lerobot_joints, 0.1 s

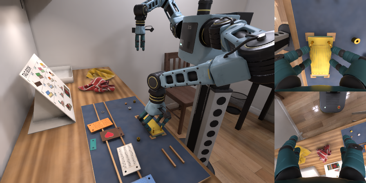R joints -14 136 29 129 -49 70 139, 353 -210 294, 0 0 -100, 0 100 0, 112, tips 19 -66 131, 19 66 131, -19 66 131, -19 -66 131. L joints 68 80 -101 127 -115 66 72, 331 302 26, 1 0 -100, 94 34 1, 46, tips 19 31 116, 19 -30 116, -19 -30 116, -19 31 116. Torso joints 722. Base. Camera 454 801 440, -8 -90 -43, -100 8 2
{"right_j1.pos": -14.4, "right_j2.pos": 135.7, "right_j3.pos": 29.2, "right_j4.pos": 129.0, "right_j5.pos": -49.4, "right_j6.pos": 69.6, "right_j7.pos": 139.3, "right_grip.pos": 100, "right_thumb_x.pos": 18.6, "right_thumb_y.pos": -65.8, "right_thumb_z.pos": 131.2, "right_index_x.pos": 18.6, "right_index_y.pos": 65.7, "right_index_z.pos": 131.2, "right_middle_x.pos": -18.6, "right_middle_y.pos": 65.7, "right_middle_z.pos": 131.2, "right_ring_x.pos": -18.6, "right_ring_y.pos": -65.7, "right_ring_z.pos": 131.2, "left_j1.pos": 68.2, "left_j2.pos": 80.4, "left_j3.pos": -101.2, "left_j4.pos": 126.8, "left_j5.pos": -114.6, "left_j6.pos": 66.1, "left_j7.pos": 72.0, "left_grip.pos": 41, "left_thumb_x.pos": 18.6, "left_thumb_y.pos": 31.4, "left_thumb_z.pos": 116.0, "left_index_x.pos": 18.6, "left_index_y.pos": -30.4, "left_index_z.pos": 116.1, "left_middle_x.pos": -18.6, "left_middle_y.pos": -30.4, "left_middle_z.pos": 116.2, "left_ring_x.pos": -18.6, "left_ring_y.pos": 31.4, "left_ring_z.pos": 116.4, "t1.pos": 722.1, "forward.pos": 0.0, "left.pos": 0.0, "turn_left.pos": 0.0}

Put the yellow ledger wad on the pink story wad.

{"right_j1.pos": -14.4, "right_j2.pos": 135.7, "right_j3.pos": 29.2, "right_j4.pos": 129.1, "right_j5.pos": -49.4, "right_j6.pos": 69.6, "right_j7.pos": 139.3, "right_grip.pos": 100, "right_thumb_x.pos": 18.6, "right_thumb_y.pos": -65.8, "right_thumb_z.pos": 131.2, "right_index_x.pos": 18.6, "right_index_y.pos": 65.7, "right_index_z.pos": 131.2, "right_middle_x.pos": -18.6, "right_middle_y.pos": 65.7, "right_middle_z.pos": 131.2, "right_ring_x.pos": -18.6, "right_ring_y.pos": -65.7, "right_ring_z.pos": 131.2, "left_j1.pos": 70.5, "left_j2.pos": 83.2, "left_j3.pos": -98.8, "left_j4.pos": 129.6, "left_j5.pos": -111.2, "left_j6.pos": 69.5, "left_j7.pos": 71.4, "left_grip.pos": 42, "left_thumb_x.pos": 18.6, "left_thumb_y.pos": 31.6, "left_thumb_z.pos": 116.8, "left_index_x.pos": 18.6, "left_index_y.pos": -31.9, "left_index_z.pos": 116.0, "left_middle_x.pos": -18.6, "left_middle_y.pos": -31.9, "left_middle_z.pos": 116.2, "left_ring_x.pos": -18.6, "left_ring_y.pos": 31.5, "left_ring_z.pos": 117.2, "t1.pos": 722.1, "forward.pos": 0.0, "left.pos": 0.0, "turn_left.pos": 0.0}
